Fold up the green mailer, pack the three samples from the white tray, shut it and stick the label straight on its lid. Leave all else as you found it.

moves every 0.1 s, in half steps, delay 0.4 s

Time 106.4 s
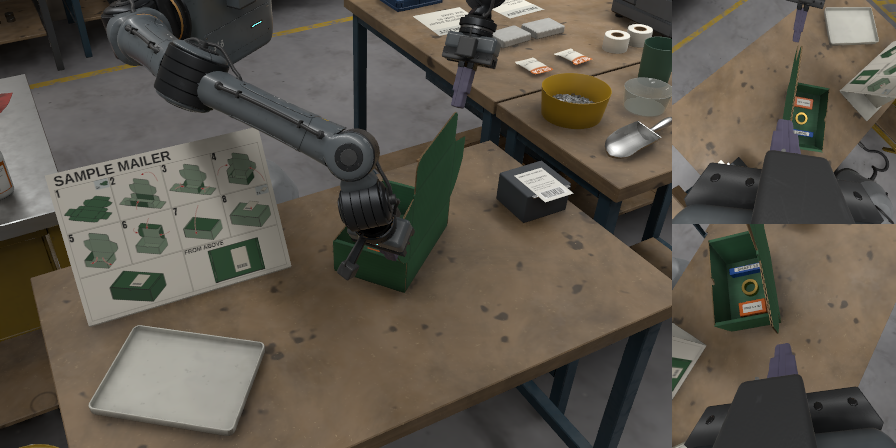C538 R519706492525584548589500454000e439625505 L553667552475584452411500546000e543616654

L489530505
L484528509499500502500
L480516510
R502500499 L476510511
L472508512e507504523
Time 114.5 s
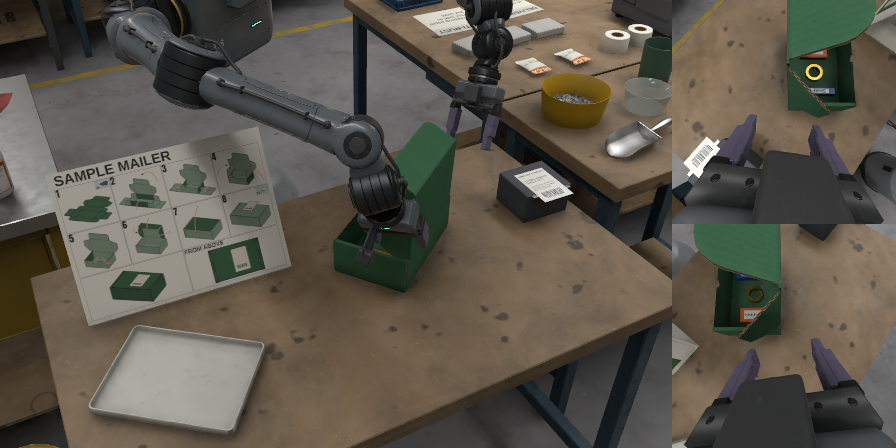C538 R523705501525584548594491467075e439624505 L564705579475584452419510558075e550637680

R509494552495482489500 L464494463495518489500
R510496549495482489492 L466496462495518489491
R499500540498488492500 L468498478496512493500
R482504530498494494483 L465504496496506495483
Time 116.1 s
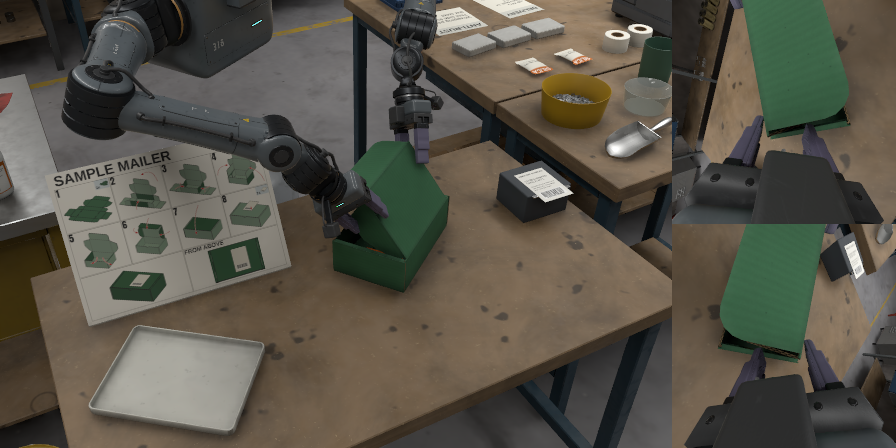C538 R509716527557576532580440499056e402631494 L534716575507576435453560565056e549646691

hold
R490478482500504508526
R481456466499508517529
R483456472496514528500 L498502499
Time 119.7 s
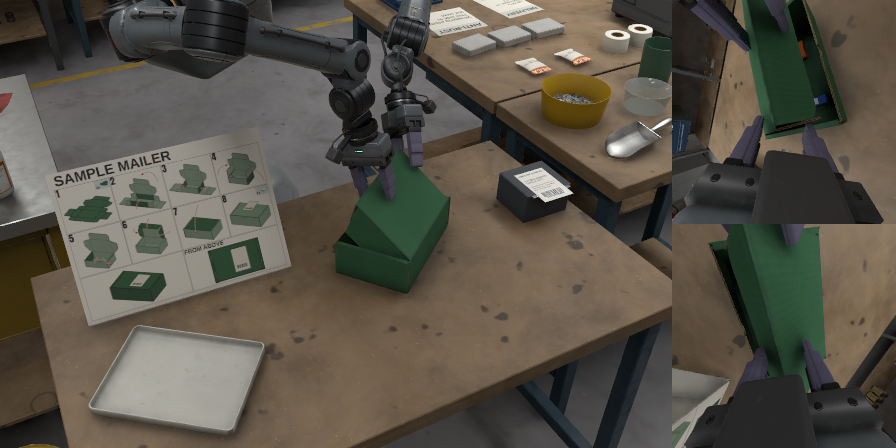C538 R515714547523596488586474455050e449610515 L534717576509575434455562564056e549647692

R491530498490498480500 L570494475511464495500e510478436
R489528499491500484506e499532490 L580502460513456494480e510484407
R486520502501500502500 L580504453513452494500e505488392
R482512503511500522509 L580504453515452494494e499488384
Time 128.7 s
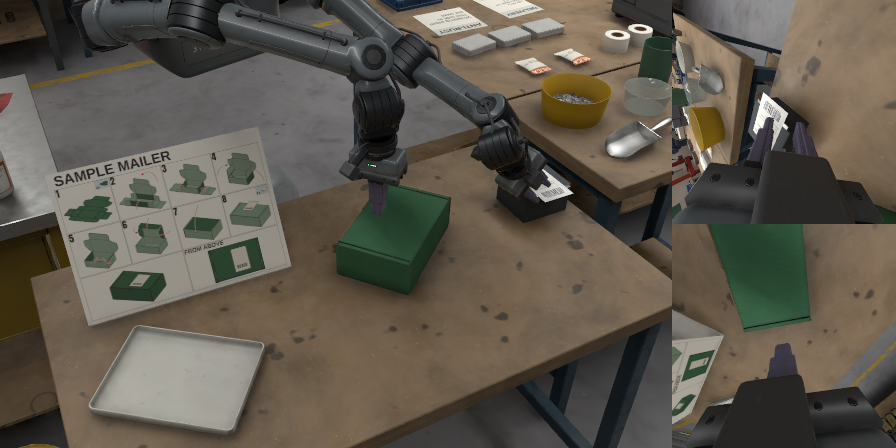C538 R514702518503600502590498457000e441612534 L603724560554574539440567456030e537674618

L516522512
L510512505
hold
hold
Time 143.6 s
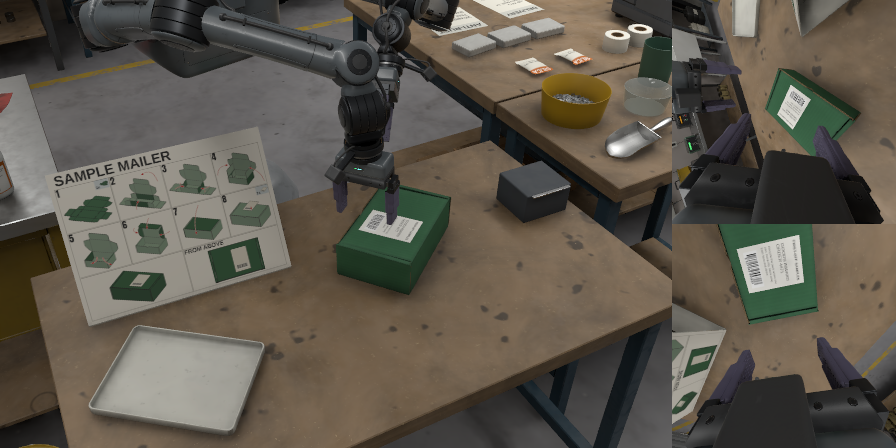C538 R508703516504600502590498456090e435610529 L517693570486574435515567573090e557667676

hold
hold
hold
hold
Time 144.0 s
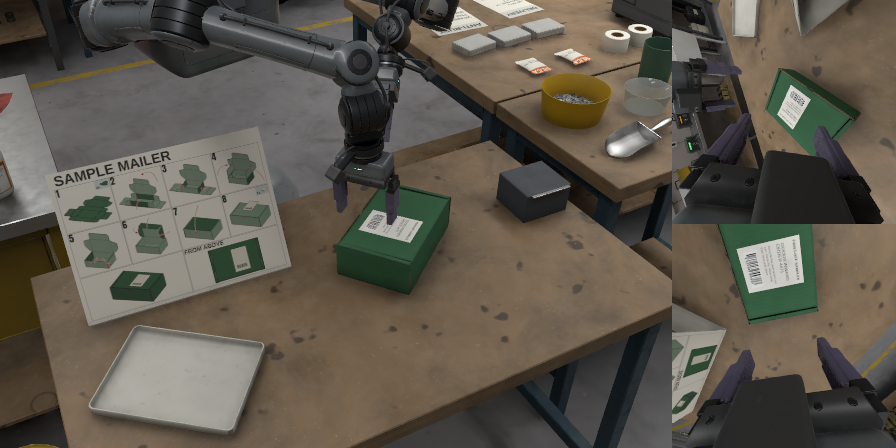C538 R508703516503600502590498456090e435611529 L517693570486574435515567573090e557667676

hold
hold
hold
hold
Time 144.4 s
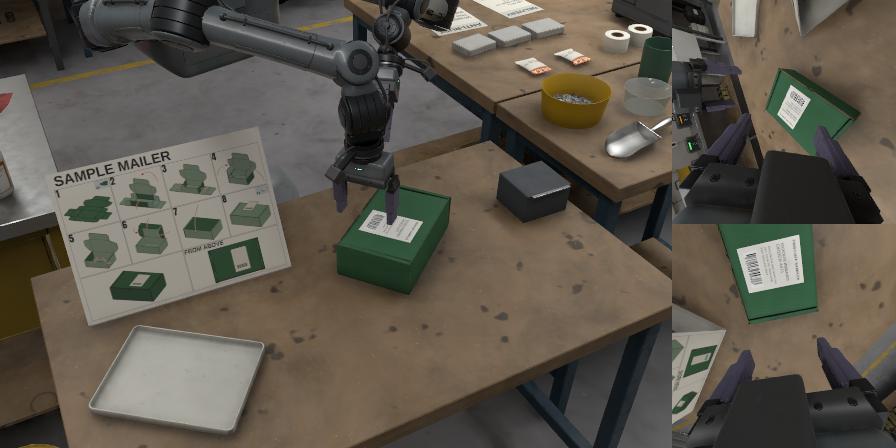C538 R508703516503600502590498456090e435611529 L517693570486574435515567573090e557667676

done
